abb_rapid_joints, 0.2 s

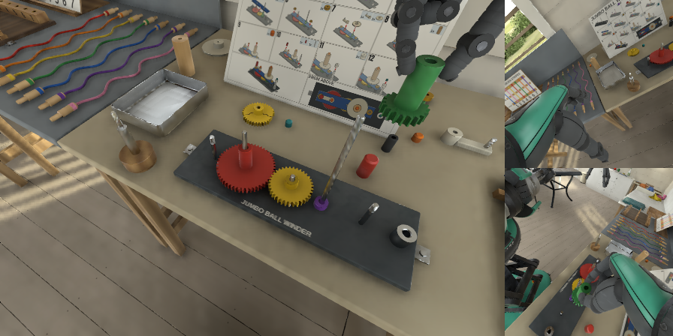R joints 95 53 -39 107 123 -99 -2, 414 -147 252, -33 8 -94, 28 96 -1, 9, tips 16 29 125, 16 61 126, 6 44 68, -10 41 60, -22 41 55. L joints 121 90 -56 93 111 -102 -10, 423 448 305, -4 -9 -100, -90 44 0, 96, tips 15 12 123, 21 -106 124, 4 -106 125, -13 -107 122, -28 -104 102. Torso joints 115. Base. Head 0 34. Camera 219 0 354, 61 0 -79, 0 -100 0
T_ROB_R: MoveAbsJ [95.2,53.0,-39.0,106.8,123.3,-99.3,-2.1], vmax, fine, tool0;
T_ROB_R: g_MoveTo 8.8;
T_ROB_R: Set_thumb [15.7,28.8,124.8];
T_ROB_R: Set_index [15.6,61.1,126.3];
T_ROB_R: Set_middle [5.9,44.2,67.6];
T_ROB_R: Set_ring [-10.3,41.0,60.3];
T_ROB_R: Set_little [-21.6,40.6,54.5];
T_ROB_L: MoveAbsJ [120.7,89.8,-55.5,93.1,110.6,-102.4,-10.2], vmax, fine, tool0;
T_ROB_L: g_MoveTo 96.0;
T_ROB_L: Set_thumb [15.1,12.0,123.1];
T_ROB_L: Set_index [21.1,-105.7,124.2];
T_ROB_L: Set_middle [4.0,-106.2,125.3];
T_ROB_L: Set_ring [-12.5,-106.9,121.6];
T_ROB_L: Set_little [-28.1,-104.4,102.2];
Set_torso [114.8];
Set_base [0.0,0.0,0.0];
Set_head [0.0,34.4];

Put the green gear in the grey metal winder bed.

T_ROB_R: MoveAbsJ [99.6,47.9,-41.7,105.2,123.4,-98.5,1.0], vmax, fine, tool0;
T_ROB_R: g_MoveTo 0.0;
T_ROB_R: Set_thumb [16.9,35.0,123.6];
T_ROB_R: Set_index [16.4,54.7,124.7];
T_ROB_R: Set_middle [5.8,44.2,67.7];
T_ROB_R: Set_ring [-10.5,41.0,60.3];
T_ROB_R: Set_little [-20.6,40.0,54.2];
Set_base [-0.1,-0.2,0.0];
